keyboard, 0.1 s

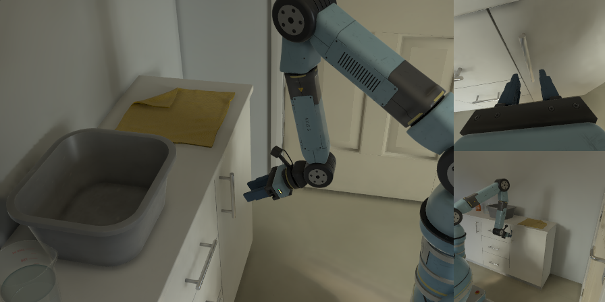R 25 1039 1251, -84 50 22, 25 0 97, 40. Camera 1292, -3 58 81, 100 4 0

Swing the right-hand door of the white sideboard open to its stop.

> a13 f7 w3 x12
